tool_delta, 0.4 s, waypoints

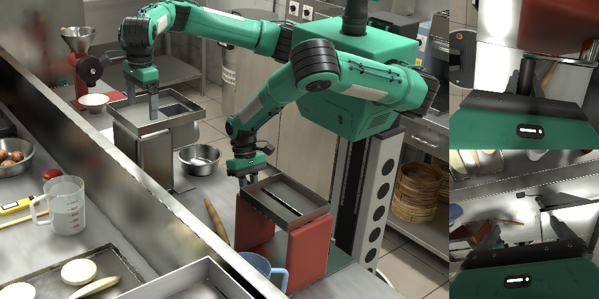R -206 603 1336, 0 100 0, -59 0 81, 110. L 98 862 1302, 16 93 -32, -80 -7 -59, 25. Camera 967, 1 48 88, 100 -3 0

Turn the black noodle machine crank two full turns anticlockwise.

R504500502500500500500 L488581532500500500476
